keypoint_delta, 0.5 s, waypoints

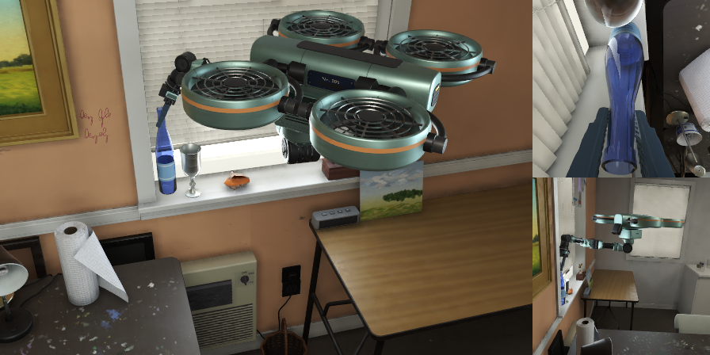R -356 956 1835, -42 91 0, 0 0 -100, 28. Camera 1275, 1 54 84, 100 -1 0

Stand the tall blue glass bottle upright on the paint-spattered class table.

R529516319499499471499498526
